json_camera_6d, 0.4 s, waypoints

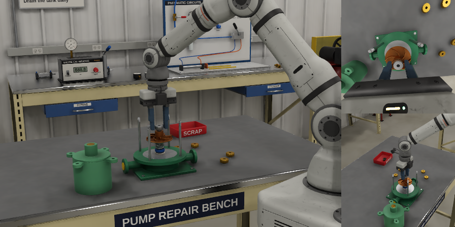R -38 39 1568, 3 97 23, 94 -10 32, 35. Camera 544, -2 -97 -23
{"arm": {"position": [-0.038, 0.039, 1.568], "rotation": [-0.332, -0.206, 0.921, 0.943, -0.103, 0.317], "gripper": 0.035}}

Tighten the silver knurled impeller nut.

{"arm": {"position": [-0.039, 0.040, 1.569], "rotation": [-0.969, -0.034, 0.246, 0.247, -0.232, 0.941], "gripper": 0.035}}
